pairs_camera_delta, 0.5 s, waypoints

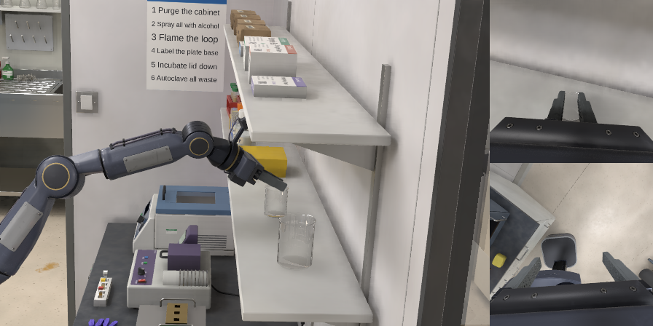R -599 350 1088, -5 96 28, -67 18 -72, 110. L 79 48 1744, 82 45 35, 25 28 -93, 22. Camera 1904, 4 -96 -28

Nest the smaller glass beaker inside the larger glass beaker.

R: position x=+0 y=+0 z=+0 rotation rx=+0.0 ry=+0.0 rz=-0.1 | L: position x=+0 y=-7 z=-3 grip=+2
